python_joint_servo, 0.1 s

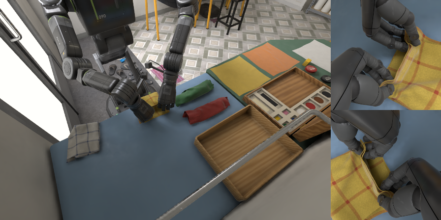R joints 62 8 -38 55 50 -93 4, 562 -81 36, -53 0 -85, 76 45 -47, 0, tips 16 41 123, 21 54 126, 4 53 124, -13 49 121, -27 50 110. L joints 93 16 -113 68 101 -39 10, 575 11 36, -21 -1 -98, -74 65 15, 0, tips 17 -42 123, 22 -56 125, 4 -54 124, -13 -50 121, -28 -52 110. Torso joints 266. Base. Camera 992 -210 663, -50 29 -82, 52 85 -2
right.servo_j([1.073, 0.145, -0.662, 0.953, 0.873, -1.621, 0.077])
right.gripper.move(0.000)
right.move_thumb(0.016, 0.041, 0.123)
right.move_index(0.021, 0.054, 0.126)
right.move_middle(0.004, 0.053, 0.124)
right.move_ring(-0.013, 0.049, 0.121)
right.move_little(-0.027, 0.050, 0.110)
left.servo_j([1.615, 0.280, -1.964, 1.178, 1.767, -0.689, 0.178])
left.gripper.move(0.000)
left.move_thumb(0.017, -0.042, 0.123)
left.move_index(0.022, -0.056, 0.125)
left.move_middle(0.004, -0.054, 0.124)
left.move_ring(-0.013, -0.050, 0.121)
left.move_little(-0.028, -0.052, 0.110)
torso.move(0.266)
base.move(0.000, 0.000, 0.000)

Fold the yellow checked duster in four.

right.servo_j([1.072, 0.142, -0.664, 0.938, 0.869, -1.608, 0.067])
right.move_thumb(0.017, 0.050, 0.119)
right.move_index(0.020, 0.045, 0.122)
right.move_middle(0.004, 0.052, 0.123)
right.move_little(-0.028, 0.051, 0.110)
left.servo_j([1.606, 0.275, -1.962, 1.163, 1.770, -0.696, 0.162])
left.move_thumb(0.016, -0.051, 0.119)
left.move_index(0.021, -0.049, 0.123)
left.move_middle(0.004, -0.052, 0.124)
